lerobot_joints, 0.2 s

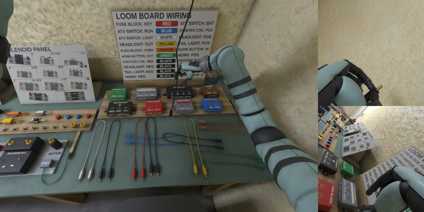R joints 51 31 -10 89 98 -90 -1, 579 -121 202, 17 30 -94, 47 81 34, 12, tips 13 22 104, 13 56 105, 5 37 63. L joints 108 36 -32 82 132 -58 17, 378 -107 636, -9 -76 -64, -13 65 -75, 1, tips 15 -29 91, 16 -47 93, 5 -38 53. Torso joints 279. Base. Head -3 43. Camera 123 -5 545, 67 -4 -74, -5 -100 0
{"right_j1.pos": 50.9, "right_j2.pos": 31.1, "right_j3.pos": -9.6, "right_j4.pos": 89.3, "right_j5.pos": 97.9, "right_j6.pos": -90.0, "right_j7.pos": -0.5, "right_grip.pos": 15, "right_thumb_x.pos": 12.8, "right_thumb_y.pos": 21.7, "right_thumb_z.pos": 104.3, "right_index_x.pos": 13.0, "right_index_y.pos": 56.0, "right_index_z.pos": 105.1, "right_middle_x.pos": 5.0, "right_middle_y.pos": 36.6, "right_middle_z.pos": 62.5, "left_j1.pos": 108.2, "left_j2.pos": 36.4, "left_j3.pos": -32.4, "left_j4.pos": 81.8, "left_j5.pos": 132.1, "left_j6.pos": -57.6, "left_j7.pos": 17.1, "left_grip.pos": 1, "left_thumb_x.pos": 14.6, "left_thumb_y.pos": -28.6, "left_thumb_z.pos": 91.1, "left_index_x.pos": 15.8, "left_index_y.pos": -46.7, "left_index_z.pos": 92.6, "left_middle_x.pos": 5.3, "left_middle_y.pos": -37.7, "left_middle_z.pos": 52.6, "t1.pos": 278.5, "forward.pos": 0.0, "left.pos": 0.0, "turn_left.pos": 0.0, "pan.pos": -3.0, "tilt.pos": 42.9}

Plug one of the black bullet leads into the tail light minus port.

{"right_j1.pos": 50.9, "right_j2.pos": 31.1, "right_j3.pos": -9.6, "right_j4.pos": 89.3, "right_j5.pos": 97.9, "right_j6.pos": -90.0, "right_j7.pos": -0.5, "right_grip.pos": 15, "right_thumb_x.pos": 12.9, "right_thumb_y.pos": 21.6, "right_thumb_z.pos": 104.4, "right_index_x.pos": 12.8, "right_index_y.pos": 56.4, "right_index_z.pos": 105.2, "right_middle_x.pos": 5.0, "right_middle_y.pos": 35.8, "right_middle_z.pos": 62.5, "left_j1.pos": 108.2, "left_j2.pos": 36.4, "left_j3.pos": -32.4, "left_j4.pos": 81.8, "left_j5.pos": 132.1, "left_j6.pos": -57.6, "left_j7.pos": 17.1, "left_grip.pos": 0, "left_thumb_x.pos": 16.6, "left_thumb_y.pos": -48.2, "left_thumb_z.pos": 77.3, "left_index_x.pos": 19.6, "left_index_y.pos": -28.1, "left_index_z.pos": 78.6, "left_middle_x.pos": 5.3, "left_middle_y.pos": -37.7, "left_middle_z.pos": 53.0, "t1.pos": 278.5, "forward.pos": 0.2, "left.pos": 0.0, "turn_left.pos": 0.0, "pan.pos": -3.0, "tilt.pos": 42.8}
